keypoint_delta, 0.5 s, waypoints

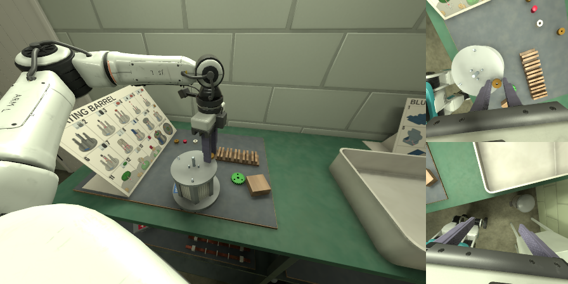R 462 201 -7, 0 100 0, 85 0 -53, 128. L -9 330 353, 0 100 0, 38 0 92, 34. Head 32 38. Camera 490, 0 62 79, 100 0 0

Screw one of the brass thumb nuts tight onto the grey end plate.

R500500500500500500500500500 L500500500447500493553500507
